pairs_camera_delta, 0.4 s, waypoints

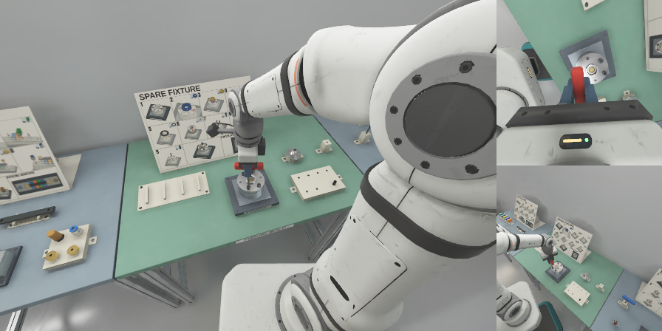R -1 14 608, 0 66 76, 0 -76 66, 17. Camera 1489, 0 -65 -76

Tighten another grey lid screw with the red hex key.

position x=+1 y=+0 z=+0 rotation rx=+0.2 ry=+36.2 rz=+41.9 grip=-17
